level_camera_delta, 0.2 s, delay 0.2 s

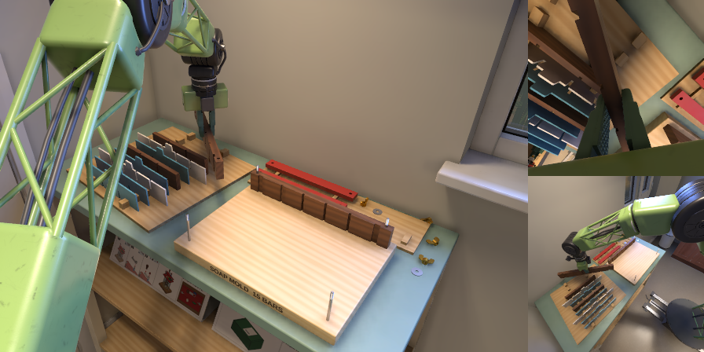R -141 523 989, 0 100 1, 96 0 28, 17. Base. Camera 632, 1 55 84, 100 -3 0

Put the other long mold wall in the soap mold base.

R525485418499554500483 B500500500
